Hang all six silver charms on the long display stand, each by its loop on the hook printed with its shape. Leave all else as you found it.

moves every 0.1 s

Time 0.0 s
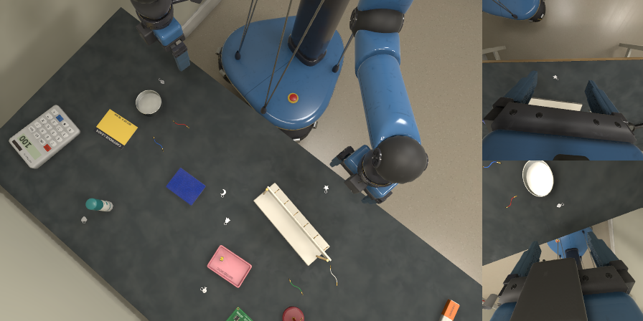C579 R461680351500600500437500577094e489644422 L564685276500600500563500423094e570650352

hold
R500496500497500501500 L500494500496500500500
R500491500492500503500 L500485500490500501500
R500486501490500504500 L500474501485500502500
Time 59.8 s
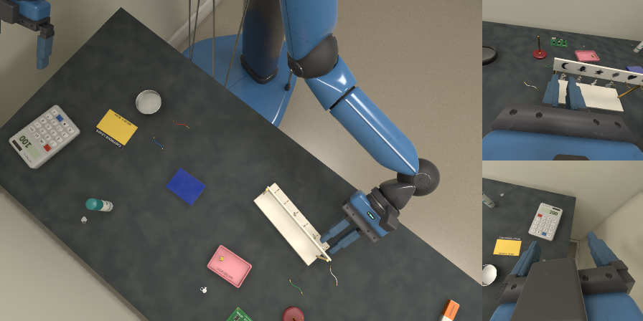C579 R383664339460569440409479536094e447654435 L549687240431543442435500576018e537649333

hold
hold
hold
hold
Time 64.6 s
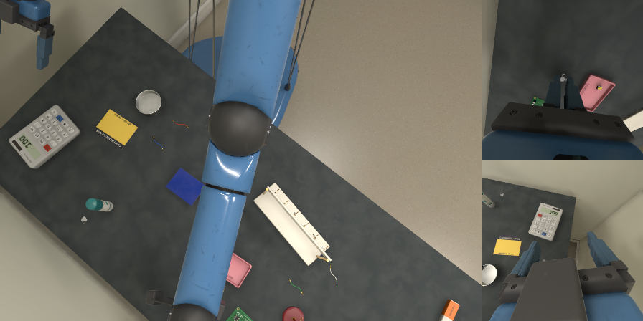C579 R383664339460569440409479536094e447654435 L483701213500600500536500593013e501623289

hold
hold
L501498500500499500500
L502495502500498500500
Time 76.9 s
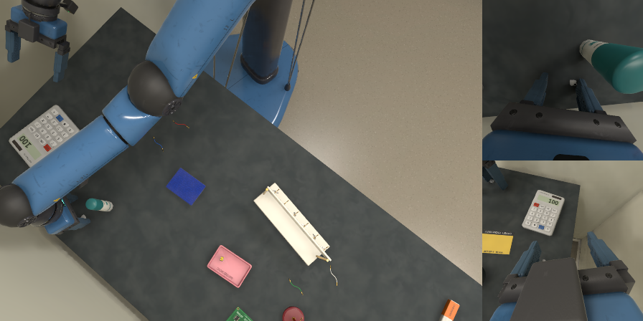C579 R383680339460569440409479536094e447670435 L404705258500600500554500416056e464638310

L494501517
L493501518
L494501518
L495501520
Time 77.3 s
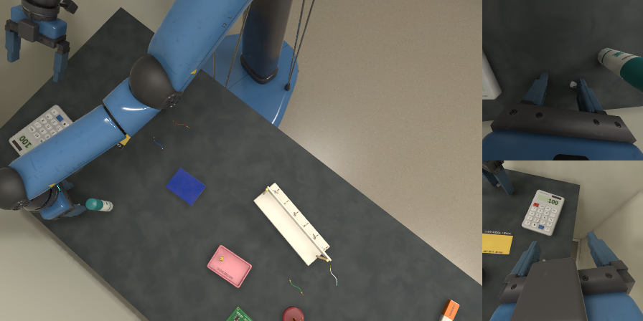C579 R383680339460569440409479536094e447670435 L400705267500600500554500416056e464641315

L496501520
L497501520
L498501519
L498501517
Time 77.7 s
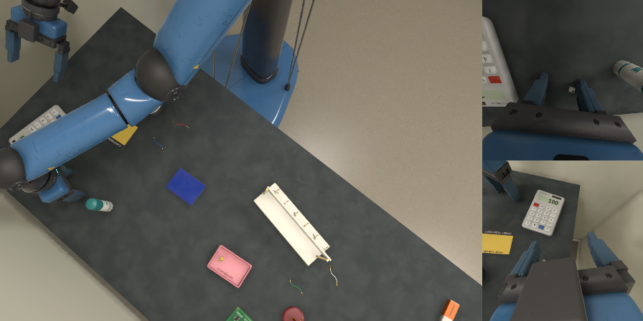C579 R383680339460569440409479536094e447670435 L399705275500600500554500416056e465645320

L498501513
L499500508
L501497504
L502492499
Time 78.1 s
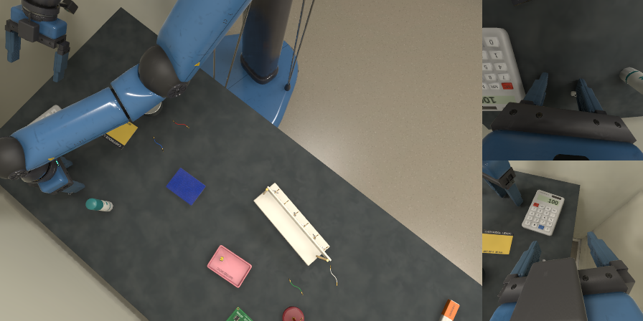C579 R383680339460569440409479536094e447670435 L398705280500600500554500416056e466647322

L502485496
L502482496
L501488498
hold
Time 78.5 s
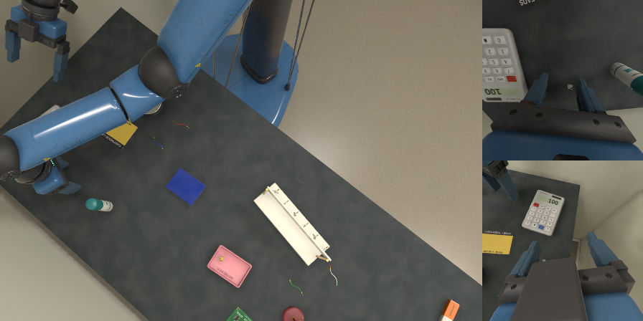C579 R383680339460569440409479536094e447670435 L399699278500600500554500416056e466647322

hold
hold
L500499499500507500468
L500498499500515500500
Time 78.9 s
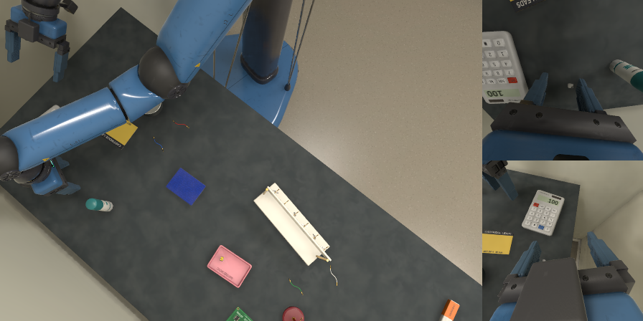C579 R383680339460569440409479536094e447670435 L399699278500600500547500412056e466647322

L499498498500526500500
L499497497500537500500
L499498495500543500500
L498499495500545500500
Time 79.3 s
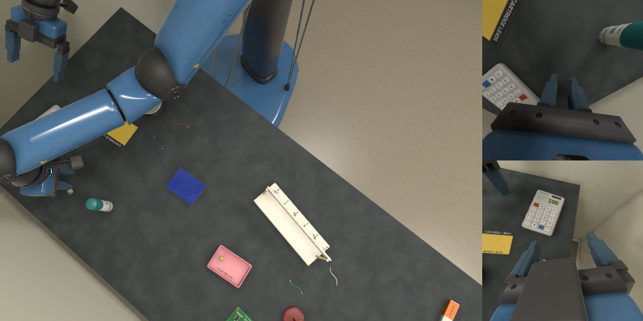C579 R383680339460569440409479536094e447670435 L398698276500600500491500400024e465646321

L498499495500546500500
L498499495500547500500
L499500495500546500500
L499500495500546500500
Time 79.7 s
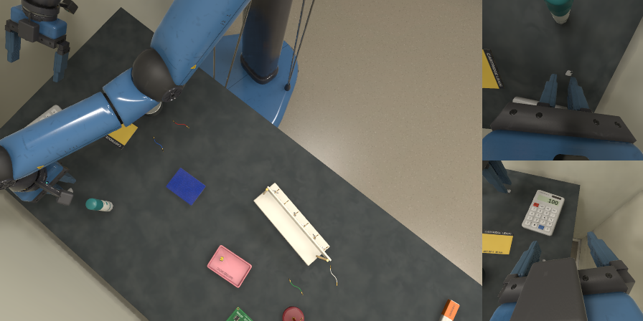C579 R383680339460569440409479536094e447670435 L398698274500600500428500431024e464644319

L498500495500546500500
L498501495500545500500
L499502496500541500500
L499502497500535500500
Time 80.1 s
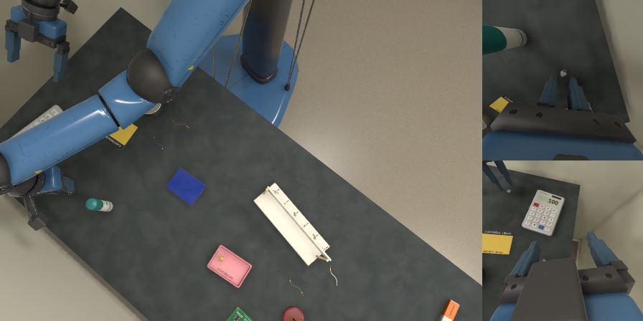C579 R383680339460569440409479536094e447670435 L397699272500600500402500483024e463642317

L499501498500525500500
L500500499500515501500
L500500500500507501500
hold
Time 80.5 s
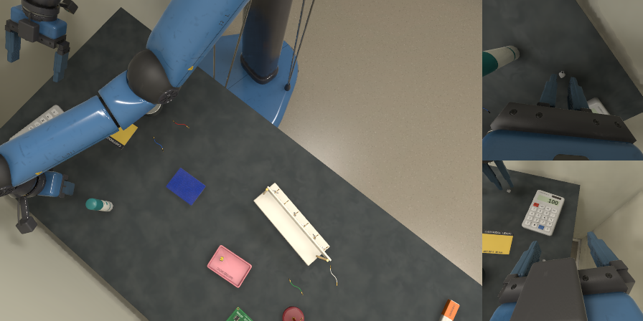C579 R383680339460569440409479536094e447670435 L397699272500600501400500510024e463641317

hold
L502507502500504500500
L503513503500507500500
L502513502500505500500
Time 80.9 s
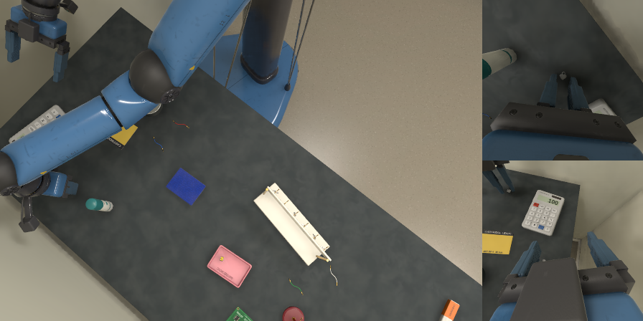C579 R383680339460569440409479536094e447670435 L397703272500600501401500516024e463642317

L501510501
L501508501
L500505500
L500502500
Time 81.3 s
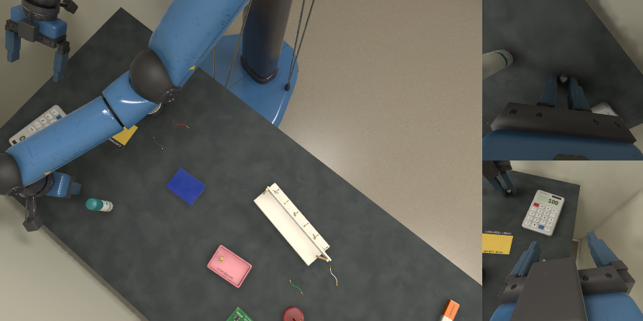C579 R383680339460569440409479536094e447670435 L398705273500600501401500516024e463642318

hold
hold
L500502500500500500486
hold
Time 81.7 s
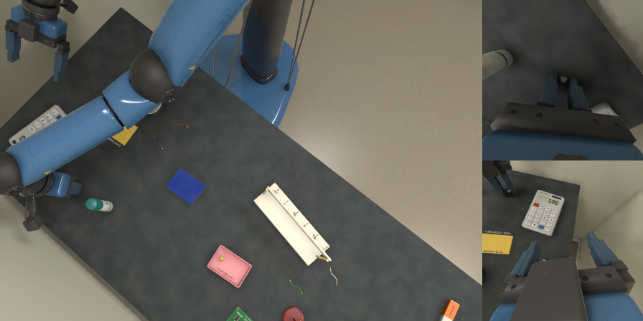C579 R383680339460569440409479536094e447670435 L398705273500600500401500516024e463642318

hold
hold
hold
L500498500
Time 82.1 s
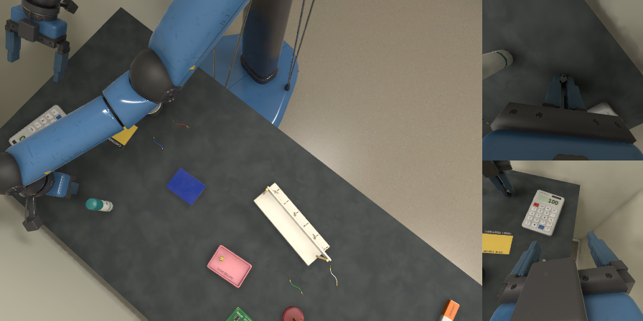C579 R383680339460569440409479536094e447670435 L398705273500600500401500516013e463642318

L500494500500500500496
L500489500
L501487500
L501492500
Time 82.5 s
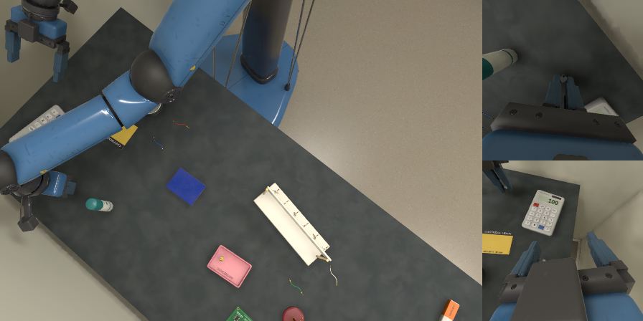C579 R383680339460569440409479536094e447670435 L398701273500600500401500516013e464643318

hold
L500499500
hold
hold
L501497502500497501500
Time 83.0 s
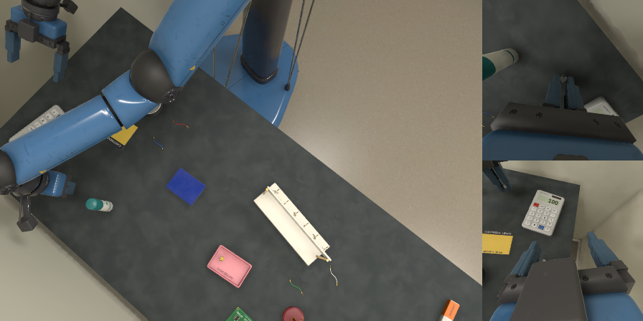C579 R383680339460569440409479536094e447670435 L398701273500600500401500516013e464643318

L504492503499491502500
L508485505498483503500
L512479507497476505500
L516477507497472506500
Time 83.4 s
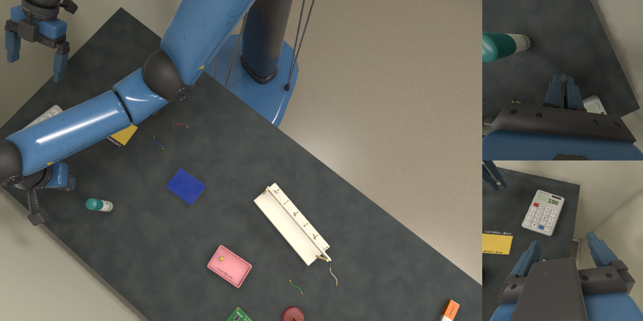C579 R383681339460569440409479536094e447670435 L401695275495600496400494492013e469649322

L519477506498469506500
L521477505499467508500
L524476504499465509500
L527477503500463510500
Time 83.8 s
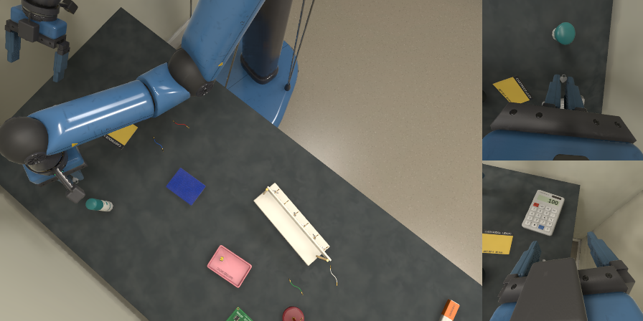C579 R383680339460569440409479536094e447670435 L409686277487599490414484451013e478657327

L529477502501461512500
L532477501503460514500
L536478500504458516500
L538480499505457517500
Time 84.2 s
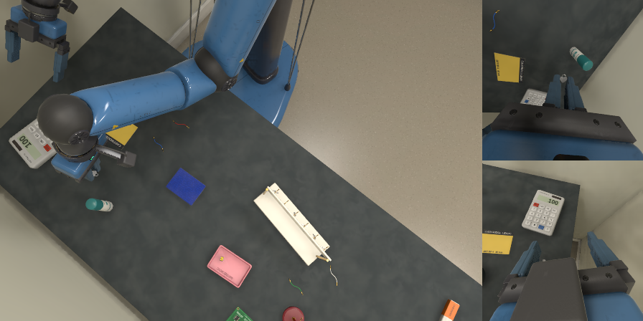C579 R383680339460569440409479536094e447670435 L422675278476595481462473412013e490663332

L540481498506456518500
L542482497509455519500
L543484495511456520500
L544486493512456521500
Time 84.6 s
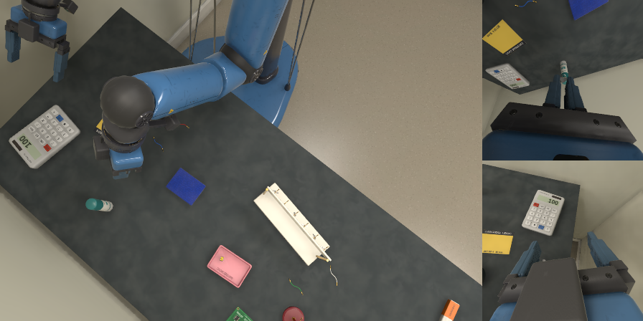C579 R383680339460569440409479536094e447670435 L440667277465589471533483407013e503668339

L545487492514456522500
L546490490515457523500
L547492488515458524500
L547494487516460525500
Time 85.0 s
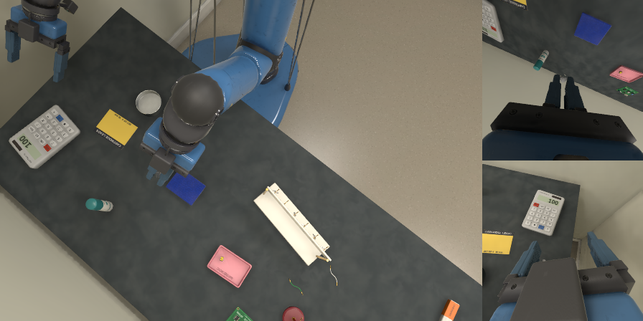C579 R383680339460569440409479536094e447670435 L463661273456581462586527457013e513670346

L547496486517462526500
L549499488518463526500
L551501492519464526500
L552503498519467526500
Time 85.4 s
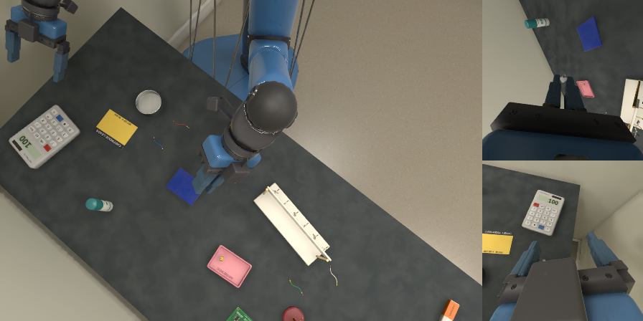C579 R383680339460569440409479536094e447670435 L486660268447572456574565519013e517670354

L552506503519469526500
L551509504520470527500
L551511504522470528500
L550515504524470530500
